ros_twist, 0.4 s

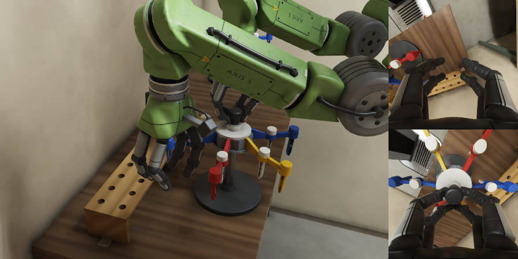R 411 48 215, -1 2 -100, 83 55 0, 18, tips 18 -15 146, 18 19 146, -18 6 145, -18 -6 145. L 462 315 233, 0 0 -100, 45 89 0, 31, tips 18 23 147, 18 -24 147, -18 -23 146, -18 23 147. Base. Camera 273 814 647, 24 -82 -52, -95 -30 3

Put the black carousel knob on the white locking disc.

right_twist: {linear: {x: -0.001, y: 0.000, z: 0.005}, angular: {x: 0.00, y: 0.00, z: 0.00}}
right_gripper: {position: 0.020}
right_thumb: {thumb_x: 0.000, thumb_y: -0.022, thumb_z: 0.006}
right_index: {index_x: 0.000, index_y: 0.026, index_z: 0.008}
right_middle: {middle_x: 0.000, middle_y: 0.026, middle_z: 0.009}
right_ring: {ring_x: 0.000, ring_y: -0.026, ring_z: 0.011}
left_twist: {linear: {x: 0.000, y: 0.000, z: 0.000}, angular: {x: 0.00, y: 0.00, z: 0.00}}
left_gripper: {position: 0.031}
left_thumb: {thumb_x: 0.000, thumb_y: 0.000, thumb_z: 0.000}
left_index: {index_x: 0.000, index_y: 0.000, index_z: 0.000}
left_middle: {middle_x: 0.000, middle_y: 0.000, middle_z: 0.000}
left_ring: {ring_x: 0.000, ring_y: 0.000, ring_z: 0.000}
cmd_vel: {linear: {x: 0.000, y: 0.000}, angular: {z: 0.000}}
